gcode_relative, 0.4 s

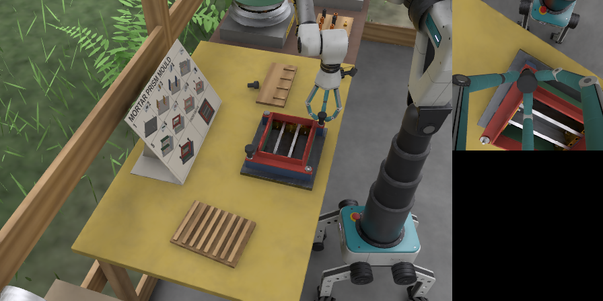R 291 -88 101, 0 0 -100, 27 96 0, 25, tips 0 -19 198, 16 9 199, -16 10 199. Base. Camera 536 1020 1166, 5 -67 -74, -100 -3 -4

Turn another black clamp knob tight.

G91 G1 X-0.1 Y-0.2 Z-0.2 A-0.1 B-0.4 C-45.9 S10.1
M100 (thumb) 0.0 -8.8 3.6
M100 (index) 8.9 5.7 5.6
M100 (middle) -8.6 4.8 6.5
